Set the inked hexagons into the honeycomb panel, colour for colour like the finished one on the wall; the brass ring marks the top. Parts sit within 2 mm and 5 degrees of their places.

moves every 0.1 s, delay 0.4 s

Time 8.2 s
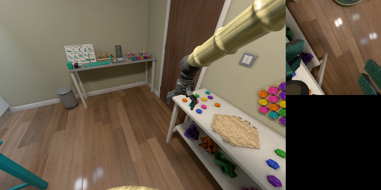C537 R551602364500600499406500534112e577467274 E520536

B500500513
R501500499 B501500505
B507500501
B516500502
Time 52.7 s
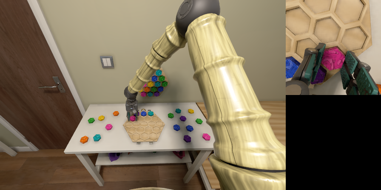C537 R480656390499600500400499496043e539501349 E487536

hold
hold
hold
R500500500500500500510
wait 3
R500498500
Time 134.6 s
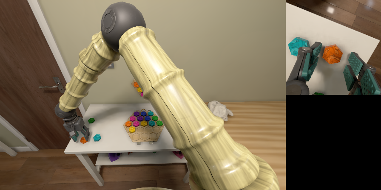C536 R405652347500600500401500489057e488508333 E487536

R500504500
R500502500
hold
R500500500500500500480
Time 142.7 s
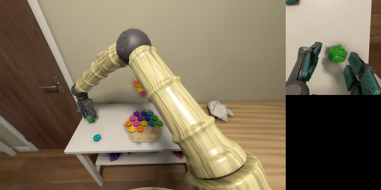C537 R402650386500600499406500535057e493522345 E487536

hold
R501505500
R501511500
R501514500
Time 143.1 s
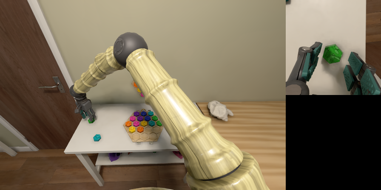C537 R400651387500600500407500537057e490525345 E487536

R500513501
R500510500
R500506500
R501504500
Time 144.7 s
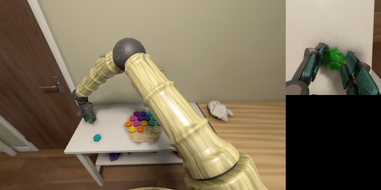C537 R401658387500600500407500537043e488529346 E487536

R503484500500499500500
R506481499500497500500
R516481496500496500500e518482501
R528482494500495500500
R541483492500495500500
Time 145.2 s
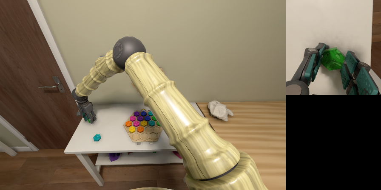C537 R401656387500600500407500537043e489527346 E487536

R550486490499495499500
R554492489499495499500e540473502
R554498490499496499500e540478503
R555500490500495499500e538480501
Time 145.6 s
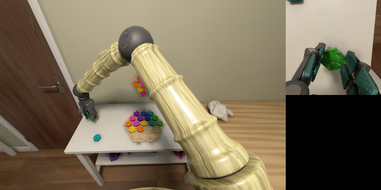C537 R408649385499600500405499532043e496519346 E487536

R555500489500495499500
R554500488499495500500
R554500489499495500500e538484497
R554501490500495499500e537485496
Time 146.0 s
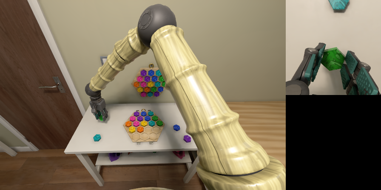C537 R430645381499600500403499525043e512507346 E487536

R554500490500495499500e537486496
R554499489500496499500e537487495
R554500489500496499500
R554501489499495499500
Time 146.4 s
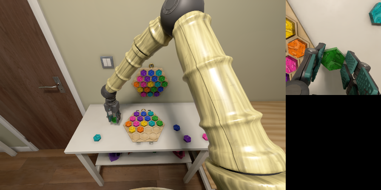C537 R454645376499600500401499517043e529498345 E487536

R553502489499495499500e539492494
R552503490500495499500e537493493
R548504491500495500500
R540505492500495499500
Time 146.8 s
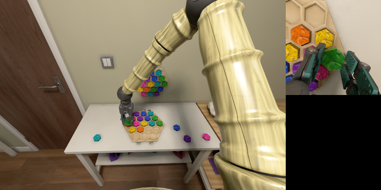C537 R477645372499600501401499510043e545492342 E487536

R531506493500496499500
R520506496500496499500
R511505498
R505503499e504502502
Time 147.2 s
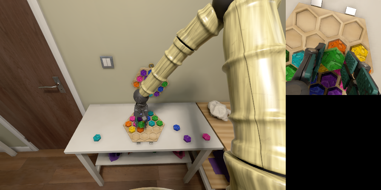C537 R500646367499600500400499502043e561489339 E487536

hold
R500499500500499500500
hold
hold
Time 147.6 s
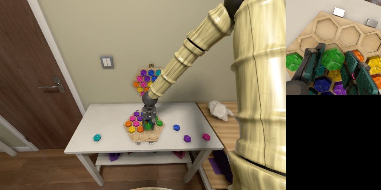C537 R509649365499600500400499497043e566489338 E487536

R499504500
R499508500
R499511500
R499512500
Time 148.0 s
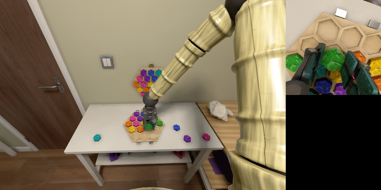C537 R510649365500600500400500496043e568490339 E487536

R499510500
R500507500
R500505500
R500504500
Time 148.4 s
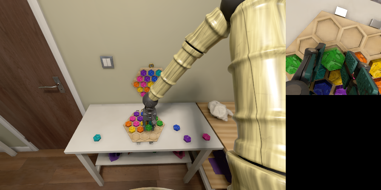C537 R510652365500600500400500496043e565491340 E487536

hold
hold
R500501500500500500510
hold
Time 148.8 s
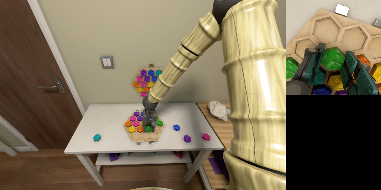C537 R510656365500600500400500496043e562492342 E487536

R500500500
R498498500
R498494500
R499489500500500500493
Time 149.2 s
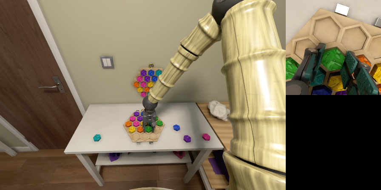C536 R510656366499600500400499496044e562493342 E487536

R502485500500501500500e513493492
R506482500500502500504e518492489
R516484501e524492488
R528488502500502500500e531495489
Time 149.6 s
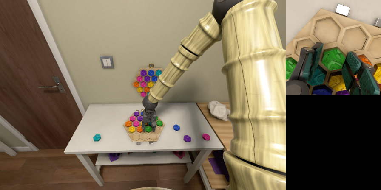C537 R510656366500600500400500496053e562492342 E487536

R541493504500502500500e539497488
R551498505500502500500e543501488
R555501505500502499500e544503487
R555502505500502499500e543504486
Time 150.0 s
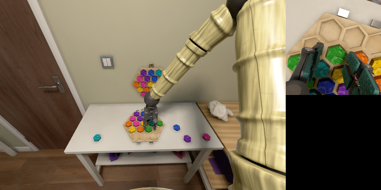C536 R513649366500600500400500498057e570489338 E487536

R552503505500502499500e540505486
R549504505500502499500e536506487
R541505504500502499500e528506489
R532506503500502499500e519505493
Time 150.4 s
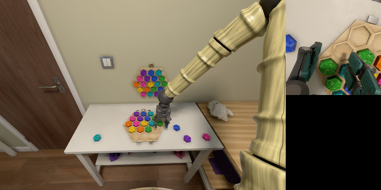C537 R533647368499600500400499501057e588489332 E487536

R520506502500502499500e509503497
R511505501e503502500
R505503500e499500501
Re498499501
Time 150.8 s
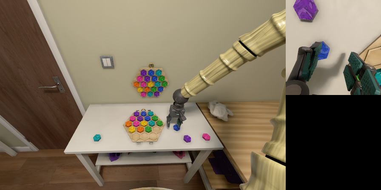C537 R554649370499600500400499504057e605492326 E487536

hold
hold
hold
R499504500
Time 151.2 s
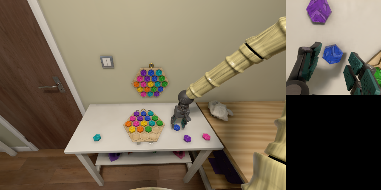C537 R560651370499600500400499506057e609493325 E487536

R499508501
R499511501
R499512500e494505509
R500510499e495504508
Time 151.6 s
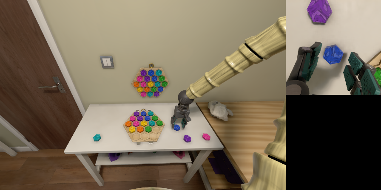C537 R560651370500600500400500506057e608493326 E487536

R500506500501500500500e496502505
R500504500
hold
hold
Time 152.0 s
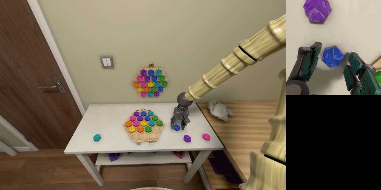C537 R560656371500600499400500506057e606495329 E487536

R499500500500500500480
hold
hold
hold
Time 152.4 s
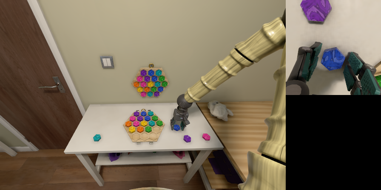C537 R560658371500600500400500506057e604496331 E487536

hold
R500499500500500500492
hold
hold
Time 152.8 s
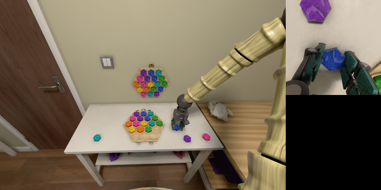C537 R560658371500600500400500506043e604496331 E487536

hold
R499495500
R499489499
R497484499
R494481499500499500500
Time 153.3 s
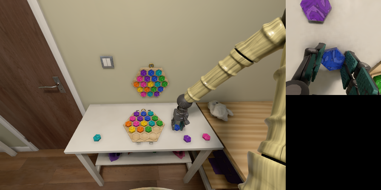C537 R560658371500600500400500506043e604496331 E487536

R484481498500498500500e501492491
R474483496500497500500e491492497
R461487496500497500500e476491505
R452492495500498500500e467493511
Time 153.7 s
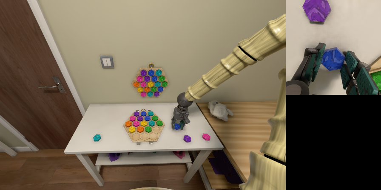C537 R559654371500600500400500506043e605494328 E487536

R450497494500498500500e462496514
R454501494500497501500
R461504495500497501500
R470505496
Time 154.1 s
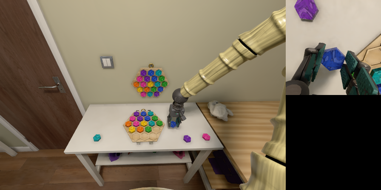C536 R549647369500600501400500502043e600490327 E487536

R480505497500499501500
R488504499500498501500e495504506
hold
hold
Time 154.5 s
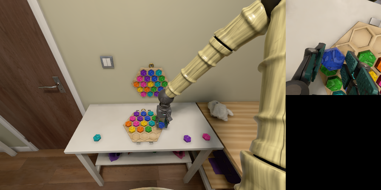C537 R530647367500600501400500498043e584488333 E487536

hold
R499499499
hold
hold
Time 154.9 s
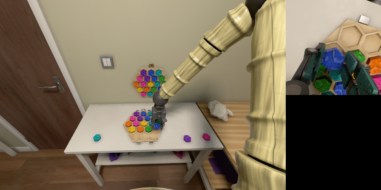C537 R524649366500600500400500496043e579489335 E487536

R500505499
R500510499
R500513499
R500512500
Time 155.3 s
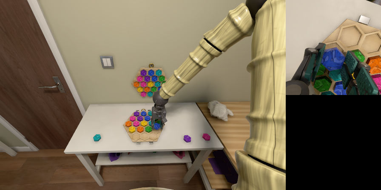C537 R524649366500600500400500496043e579489335 E487536

R501510500
R501508499
R500506499
R499504500
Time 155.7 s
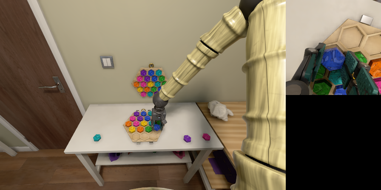C537 R524652366500600500400500496043e576490337 E487536

hold
R500502500
hold
hold
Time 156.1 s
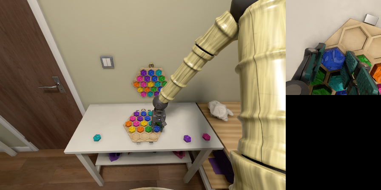C537 R524656366500600500400500496043e572491339 E487536

R500502500499500500510
R500501500500500500503
hold
R500498499
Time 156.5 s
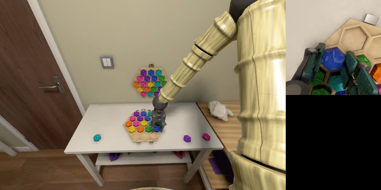C536 R524656366500600500400500496043e572492340 E487536

R500494499e509499498
R501490500
R502485500499498500500
R505482499500497500511
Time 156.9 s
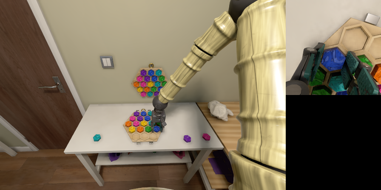C537 R524656366500600500400500496046e572492340 E487536

R515483497500495500500
R526488495500494499500
R539494494500494500500e541499482
R547498492500494500500e548502480
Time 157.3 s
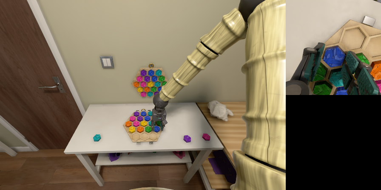C537 R525652366500600500400500495046e577491338 E487536

R552500490500494500500e549504478
R551500490500494499500e545503476
R551500491500494499500
R551499491500494499500
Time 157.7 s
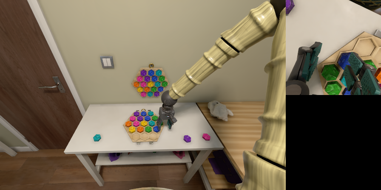C537 R538647364500600500401500486057e591488330 E487536

R552499491500494499500e543506468
R552500491500494499500e542508467
R552501491500494499500e538508466
R552501491499494498500e530505467
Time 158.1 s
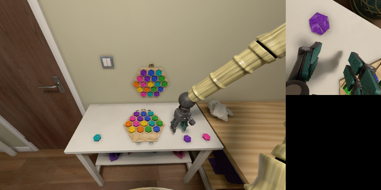C537 R560647360499600500403499477057e612490320 E487536

R549502491499493498500e509493477
R546503492500494499500e490483488
R538504495500494499500e486483496
R530504496500494498500e489490500
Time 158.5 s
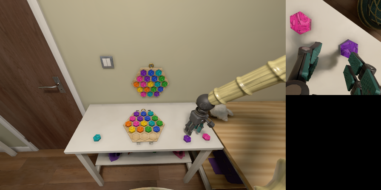C537 R582648356499600500405499468057e631494305 E487536

R520505497500495499500e492494503
R512505498500497499500e493496505
R505502499e494498504
R501500500500499499500e496498502
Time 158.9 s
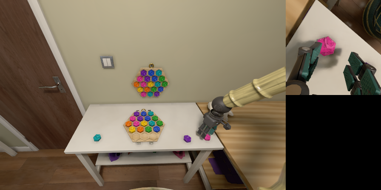C536 R601649353499600500409499459057e633491297 E487536

hold
hold
R499505500e494499508
R499509500e489500515
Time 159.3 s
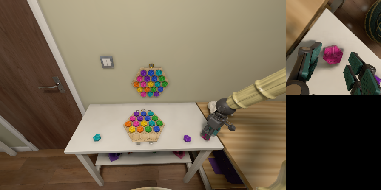C537 R605651352500600500411500455057e631489298 E487536

R499511501e487500518
R499511501e487501518
R499509500e491502514
R499507499e495502509
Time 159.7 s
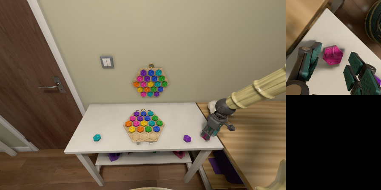C536 R605653352500600500411500455057e629489300 E487536

R500504499e498501505
R500502500e499501502
Re500500501
hold
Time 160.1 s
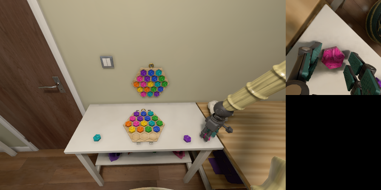C537 R605657352500600500411500455057e625490307 E487536

hold
R500500499500500500480
hold
R499499500
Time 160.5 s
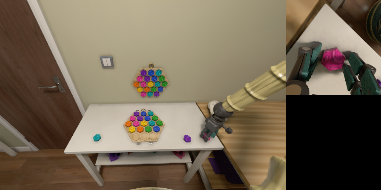C537 R605658352500600500411500455057e624490308 E487536

hold
hold
R500500500500500500492
hold
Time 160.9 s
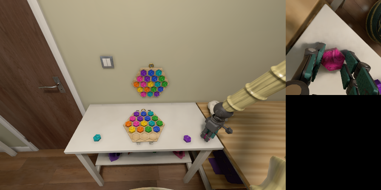C537 R605658352500600500411500455043e624490308 E487536

hold
hold
R499494499
R499489499
R497484500500501500500
